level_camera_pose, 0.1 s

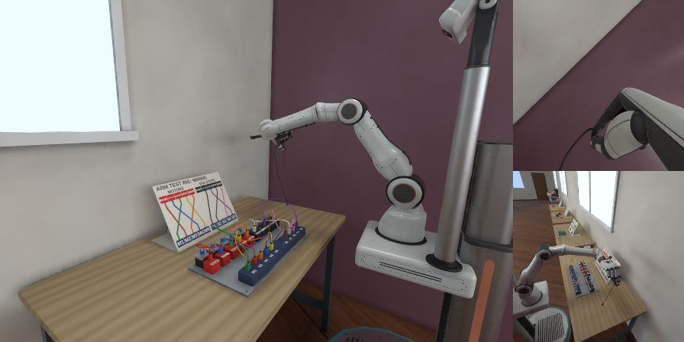R 162 127 1485, 36 74 57, 23 -66 71, 0, tips 19 52 177, 23 79 179, 9 64 89, -15 61 79, -31 59 72. Base. Camera 533, 0 19 98, 100 -2 0
R541532621536574557523434571000t500500500i500500500m500500500r500500500l500500500 B500500500

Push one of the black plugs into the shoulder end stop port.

R537535620522589539537455582000t505526490i504475490r500500499l501499501
